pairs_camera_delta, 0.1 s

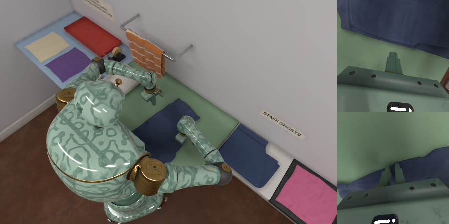R 91 171 1192, 0 51 86, -64 66 -39, 13. L -88 -52 1224, 9 59 80, -74 58 -34, 0. Base. Camera 1129, -1 -51 -86

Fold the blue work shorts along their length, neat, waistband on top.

R: position x=+1 y=+2 z=+2 rotation rx=+0.1 ry=-0.1 rz=+0.1 grip=-4 | L: position x=+0 y=+0 z=+0 grip=+1 | base forward=+0 left=+0 turn_left=+0.0
